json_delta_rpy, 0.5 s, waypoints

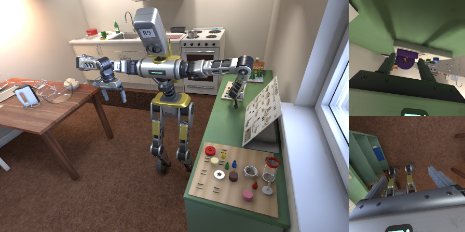R 373 -155 306, 0 0 -100, 0 -100 0, 110. L -210 480 49, -82 6 -57, -7 -100 0, 60. Base. Camera 1116 524 831, -74 -33 -59, -33 94 -10

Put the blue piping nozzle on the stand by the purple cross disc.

{"left": {"position": {"x": 0.7, "y": -0.1, "z": 28.4}, "rotation": {"roll": 0.2, "pitch": 0.2, "yaw": 0.2}}, "base": {"forward": -0.1, "left": 0.0, "turn_left": 0.0}}
